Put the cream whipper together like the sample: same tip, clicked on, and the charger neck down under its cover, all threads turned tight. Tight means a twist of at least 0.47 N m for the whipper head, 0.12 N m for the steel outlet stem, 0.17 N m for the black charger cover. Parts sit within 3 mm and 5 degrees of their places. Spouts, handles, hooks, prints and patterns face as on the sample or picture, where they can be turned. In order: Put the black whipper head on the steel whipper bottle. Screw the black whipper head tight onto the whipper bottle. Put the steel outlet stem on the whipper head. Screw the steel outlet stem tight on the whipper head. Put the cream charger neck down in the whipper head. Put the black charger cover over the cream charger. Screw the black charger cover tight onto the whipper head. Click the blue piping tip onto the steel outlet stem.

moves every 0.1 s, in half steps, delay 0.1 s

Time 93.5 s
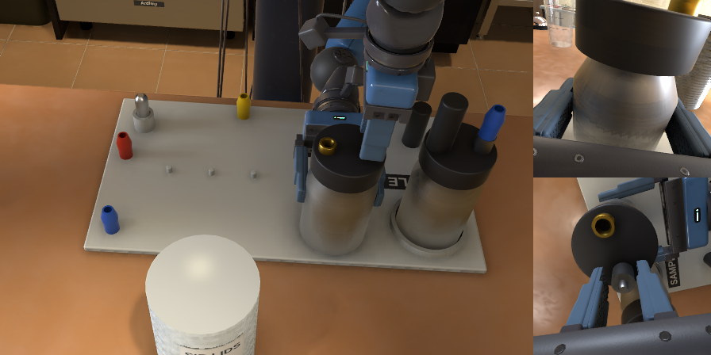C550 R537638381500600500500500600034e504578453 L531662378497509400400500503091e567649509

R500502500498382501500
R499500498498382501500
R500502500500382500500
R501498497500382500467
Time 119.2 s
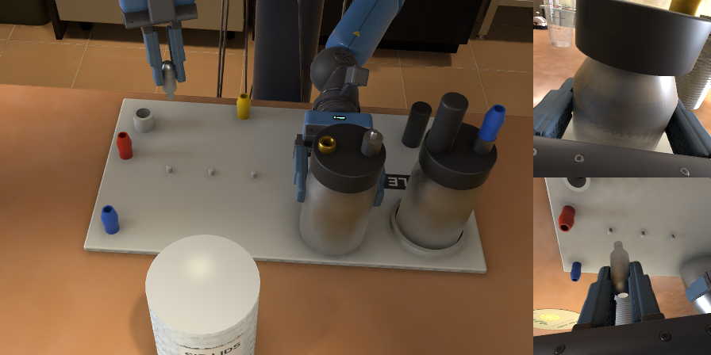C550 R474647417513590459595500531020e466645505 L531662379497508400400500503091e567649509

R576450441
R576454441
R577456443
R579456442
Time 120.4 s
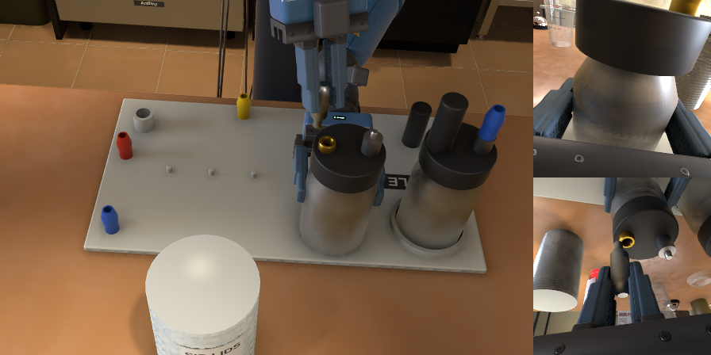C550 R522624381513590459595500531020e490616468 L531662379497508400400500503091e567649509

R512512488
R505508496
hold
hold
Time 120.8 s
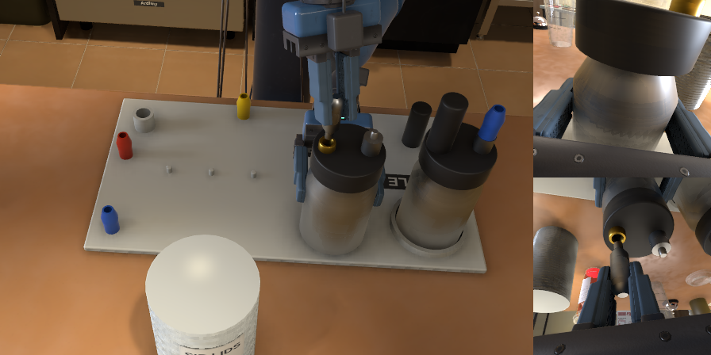C550 R525626379514590458595500531020e492615467 L531662379497508400400500503091e567649509

hold
R500506500
R500512500
R500516500
R499514498
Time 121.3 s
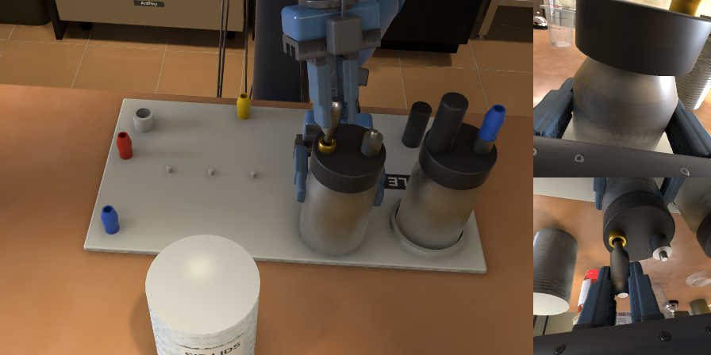C550 R525628379514590459595500531020e492615467 L531662379497509400400500503091e567649509

R499512498
R500512500
hold
R502502499
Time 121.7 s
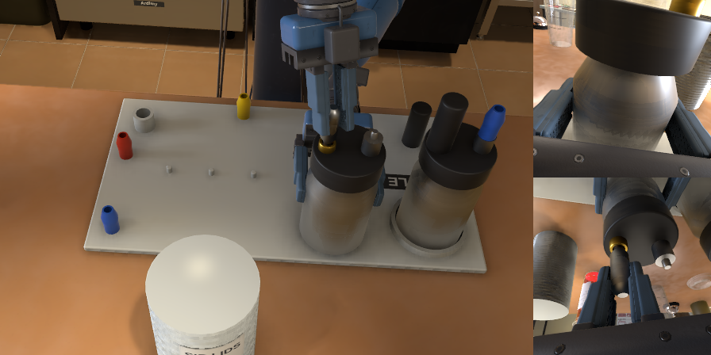C550 R525630379514590458595500531020e492617468 L531662379497509400400500503091e567649509

hold
hold
R499500498500500500514
hold
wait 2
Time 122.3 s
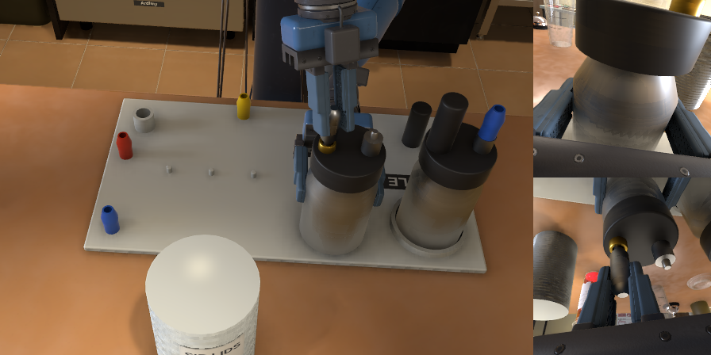C550 R525630379514590458595500531025e492617468 L531662379497509400400500503091e567649509

R500500500
R500490504
R498478510
R496468515
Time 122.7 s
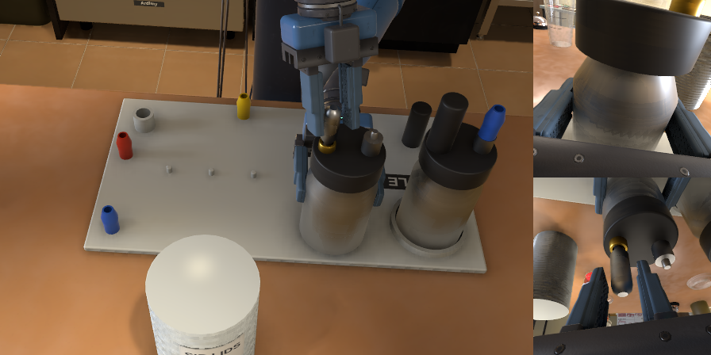C550 R524629380514590458595500531034e492617468 L531662379497509400400500503091e567649509

R496464520
R501466521504498503500
R509474522
R518482524504498503500
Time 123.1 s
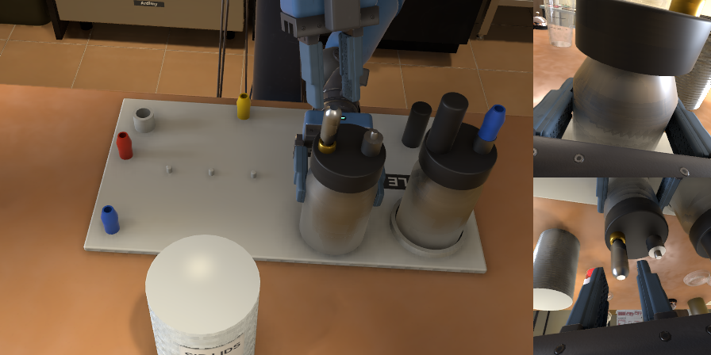C550 R524622384513590459595500532034e492616468 L531662379497508400400500503091e567649509

R525490528506498504500
R532498529507496505500
R542508531509494505518
R557524535512494506500
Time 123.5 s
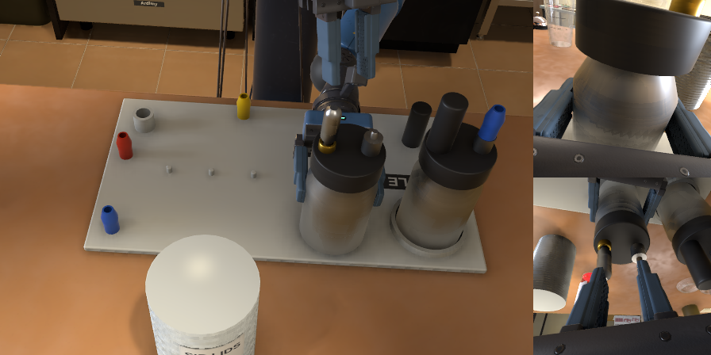C550 R529620390511592463594502534034e496615469 L531662379497508400400500503091e567649509

R568538540515492508500
R575550546517492507500
R576556548516494506500
R572560548516494506500
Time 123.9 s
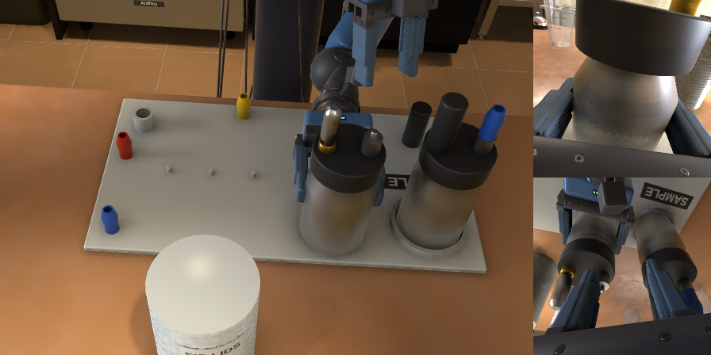C550 R543627399508596473592503539052e504614472 L531662379497508400400500503091e567649509

R562560550518498505500
R554564556518502505500
R549570561518504505500
R543572561518508505500
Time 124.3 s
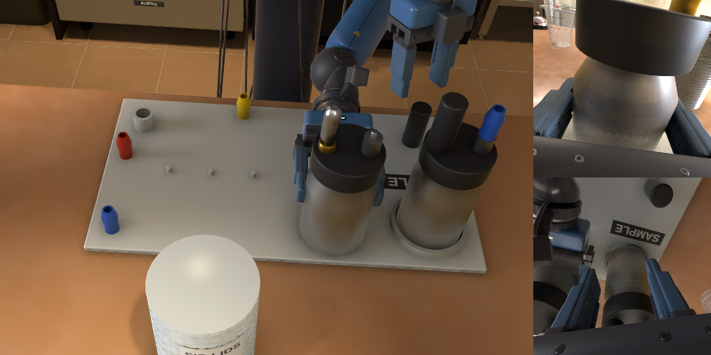C550 R558641411504599486591502541052e510614477 L531662379497508400400500503091e567649509

R535568559515510504500
R525560548512508503500
R516550534510506502500
R509536518504506500500
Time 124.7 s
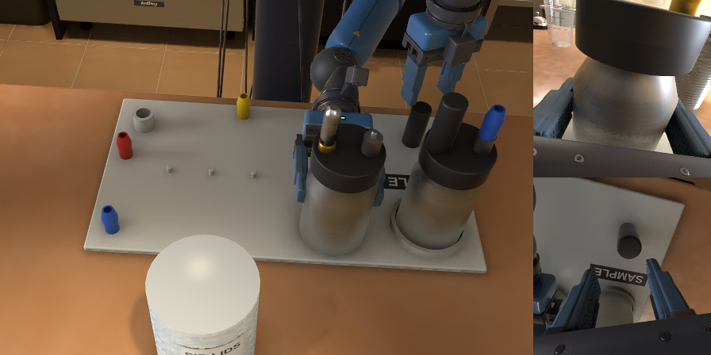C550 R566656423500600498594501535052e513617482 L531662379497508400400500503091e567649509

R504522509502504499500
R502510504
hold
hold
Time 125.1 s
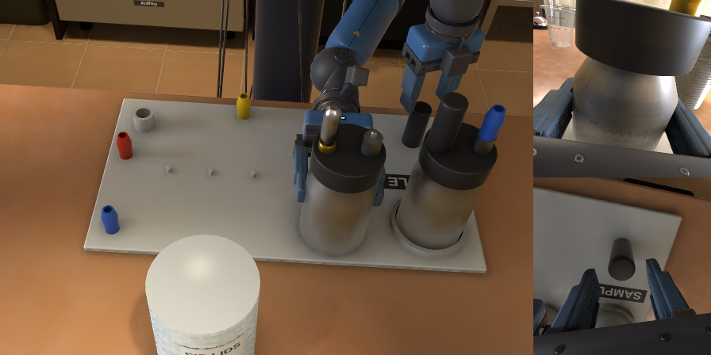C550 R567661426500600500595500532052e513618483 L531662379497508400400500503091e567649509

hold
hold
R500510500
R500524500
R500540500
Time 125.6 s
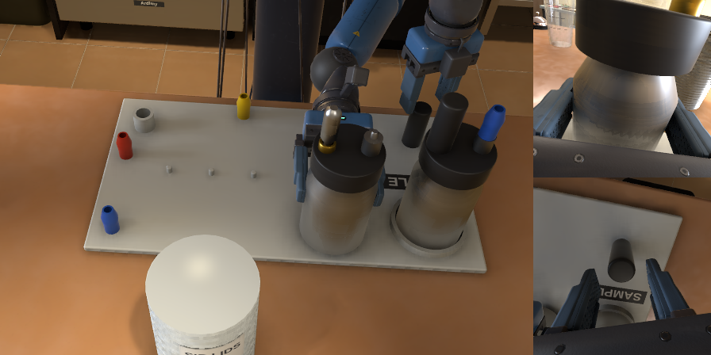C550 R567663426500600500595500532052e513618484 L531662379497508400400500503091e567649509

R500550500
R500550500
R499544498
R499536498
